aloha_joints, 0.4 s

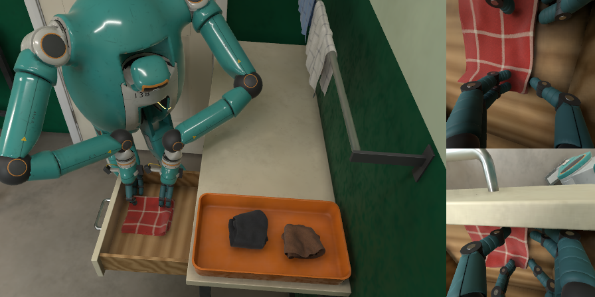R joints 42 50 -85 129 26 -82 -44, 239 -164 693, 18 -2 -98, -73 66 -15, 31, tips 0 -24 145, 12 23 146, -12 23 146. L joints 67 18 -92 96 46 -60 59, 311 -88 690, 11 -26 -96, -72 64 -26, 30, tips 0 24 146, 12 -23 146, -12 -23 146. Torso joints 482. Base. Camera 1002 -461 1760, -51 46 -72, 63 78 4
[1.161, 0.316, -1.608, 1.672, 0.811, -1.051, 1.034, 0.24, 0.000, 0.024, 0.146, 0.012, -0.023, 0.146, -0.012, -0.023, 0.146, 0.740, 0.878, -1.481, 2.247, 0.456, -1.431, -0.773, 0.24, 0.000, -0.024, 0.145, 0.012, 0.023, 0.146, -0.012, 0.023, 0.146, 0.482, 0.000, 0.000, 0.000]

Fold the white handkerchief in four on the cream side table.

[1.213, 0.345, -1.569, 1.741, 0.890, -1.116, 1.025, 0.24, 0.000, 0.024, 0.145, 0.012, -0.023, 0.146, -0.012, -0.023, 0.146, 0.770, 0.933, -1.443, 2.344, 0.534, -1.460, -0.769, 0.25, 0.000, -0.024, 0.145, 0.012, 0.023, 0.146, -0.012, 0.023, 0.146, 0.482, 0.000, 0.000, 0.000]
